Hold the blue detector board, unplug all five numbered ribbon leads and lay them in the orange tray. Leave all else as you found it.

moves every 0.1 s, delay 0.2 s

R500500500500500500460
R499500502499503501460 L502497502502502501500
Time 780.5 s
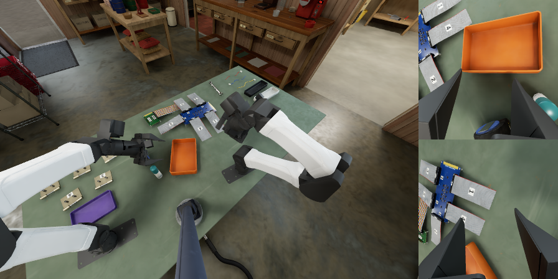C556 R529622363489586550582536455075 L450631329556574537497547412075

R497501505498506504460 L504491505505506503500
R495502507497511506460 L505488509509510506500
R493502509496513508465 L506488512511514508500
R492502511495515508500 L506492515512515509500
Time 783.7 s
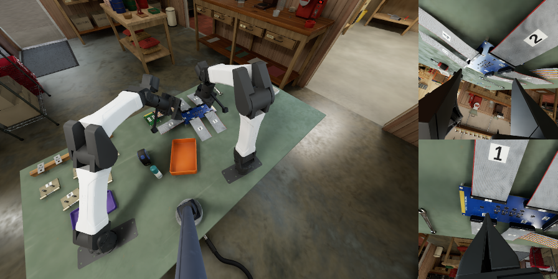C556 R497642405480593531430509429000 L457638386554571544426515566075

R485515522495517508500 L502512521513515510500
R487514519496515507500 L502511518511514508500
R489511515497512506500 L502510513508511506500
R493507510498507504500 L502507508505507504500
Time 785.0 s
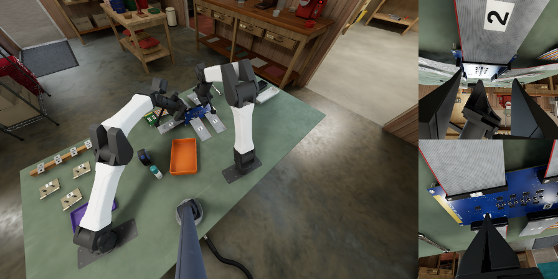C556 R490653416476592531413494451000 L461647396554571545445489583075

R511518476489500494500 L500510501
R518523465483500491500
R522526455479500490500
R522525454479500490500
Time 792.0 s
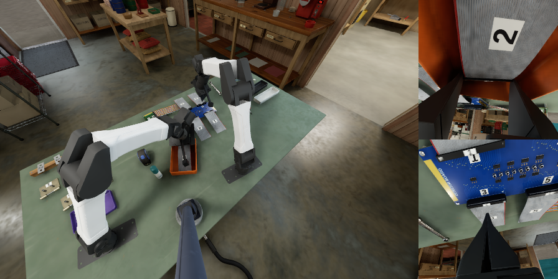C556 R487644423475591533412493453000 L467653351495586551401500489068

R500501500500500500540
R500501500500501500540
R500501500500501500540 L501501499500500499500
R500501500500500500524
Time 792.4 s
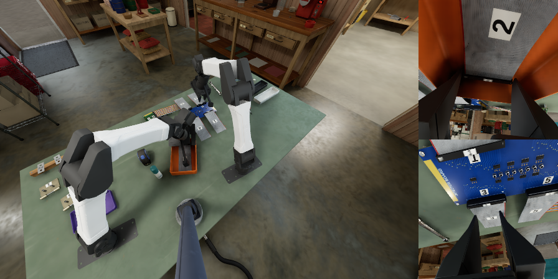C556 R487644423476591533412493453051 L467654351494586551401500489075

hold
R498498500499500499500 L502491500
R493494497497500499500 L502475500
R489492495496500499500 L501463503500498497500
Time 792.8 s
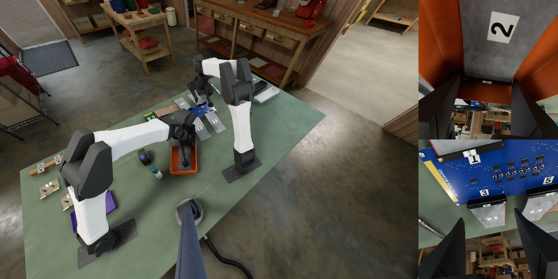C556 R487644423476591532412493453075 L467653350494586551401500489075

R486493493495500499500 L500459509501494492500
R486496492494500499500 L500467515502490488500
R487497493494500499500 L499477520503487486500
R488498493494500500500 L498488522503485485500
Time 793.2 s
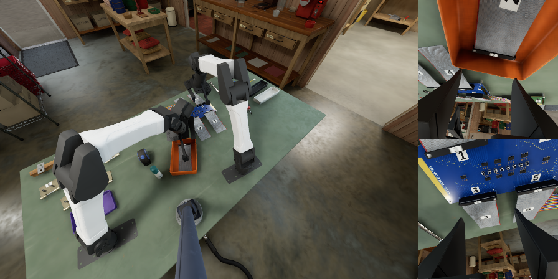C556 R482642421477594527412492453075 L467640354498585552402508483075

R489499494495500500500 L498494524503485484500
R489499494495500499500 L499497526503485484500
R489499495495500499500 L500499527503485484500
R488499495495500500500 L500500528503485484500
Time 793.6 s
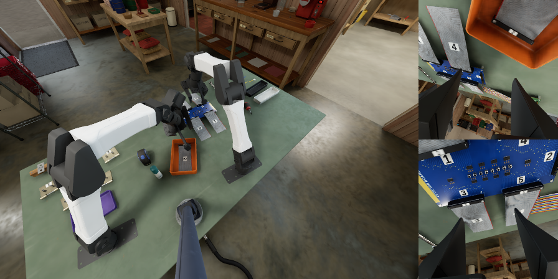C556 R478641419478595520412489454075 L466637362505583556410528465075

R489500494495500500500 L500501528503485484500
R489500494495500500500 L500502527503486484500
R488500494495500499500 L499502528503485484500
R488501495495500499500 L499503528502485484500
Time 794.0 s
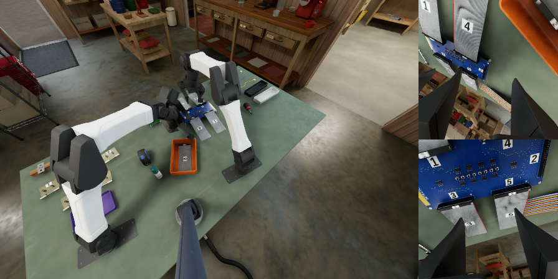C556 R474641417478597514412487454075 L466637373510579560426547451075

R488503494496500500500 L499506528502485484500
R488506494496500500500 L500508528502486484500
R486510495495500499500 L502511528502486484500
R486511496495501499500 L503512525502487485500
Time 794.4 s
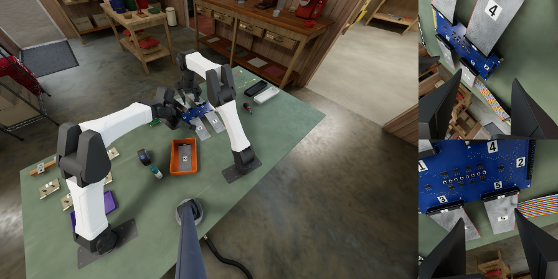C556 R469642415479597509412485455075 L466639383514575565448561440075

R488511496 L502511520502490488500
R492508497498500500500 L501507513501494492500
R495504498 L501504507
L501502502500499499500
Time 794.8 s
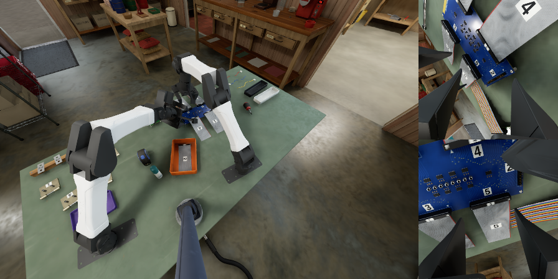C556 R465645413480598505412484456075 L467643391517571568467569436075

L500500501
hold
R499504499 L501501500500500500460
R497510498 L500500500500500500460
R497514498499500501500 L499500501500499499460
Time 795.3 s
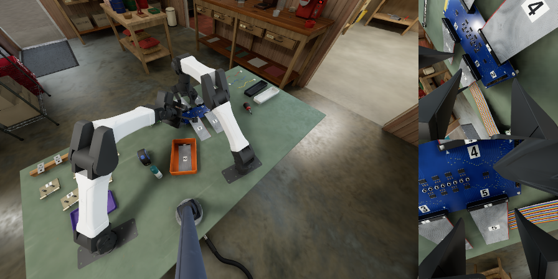C556 R465645413480598504412484456075 L467643391517571569468570436075

R497514499 L501501500500500500460
R498513499 L502506510500500500465
R499510500 L504516529501499499500
R499507500 L506523533
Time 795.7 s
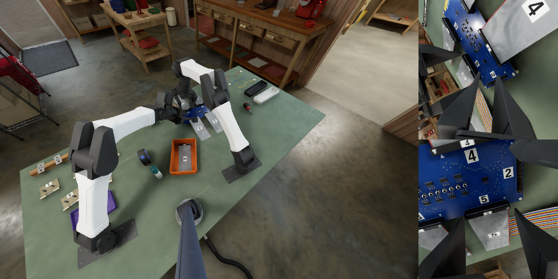C556 R464650413479598503412483456075 L467643391517571568468570436003

L504524522500500499500
L500521506498500500500
L497521497496500501500
L495523490494500503500
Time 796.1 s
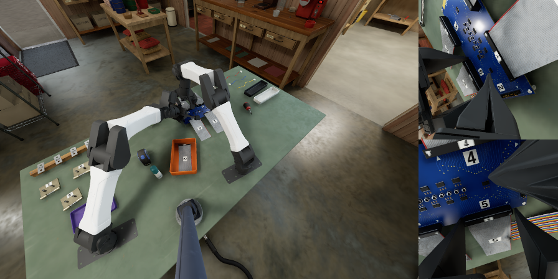C556 R464653413479598503412483456074 L468651401517570569469570436000

L491530482490500506500
L486539473485501509500
L482549463479501512500
L478558454475501514500
